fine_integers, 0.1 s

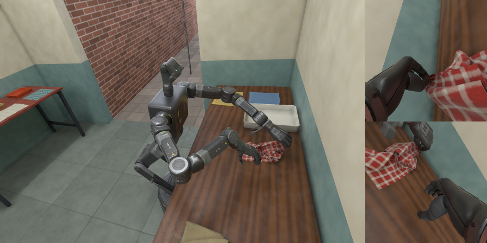R 527 -204 123, 3 -8 -100, 94 34 0, 59, tips 15 10 124, 21 84 126, 4 84 125, -12 85 122, -27 86 109. L 732 -5 89, 57 14 -81, -52 82 -23, 0, tips 11 -44 122, 16 -57 125, 4 -56 126, -13 -50 122, -28 -52 109. Base. Camera 525 -1006 986, -33 75 -58, 94 31 -13
52719,-20425,12263,17610,25120,-692,5896,1497,979,12445,2102,8357,12585,371,8393,12548,-1241,8455,12189,-2708,8620,10943,73182,-469,8863,-7842,23852,-680,0,1104,-4423,12179,1595,-5688,12538,386,-5635,12561,-1282,-5028,12192,-2757,-5183,10936,0,0,0

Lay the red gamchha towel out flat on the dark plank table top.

52714,-20434,12289,17608,25123,-690,5897,1505,1025,12443,2096,8299,12585,375,8335,12554,-1238,8475,12190,-2701,8617,10944,73537,-455,8750,-7795,23658,-754,0,1887,-7082,10741,1998,-3592,11647,411,-4668,12101,-1276,-5086,12178,-2750,-5179,10937,-7,-2,0
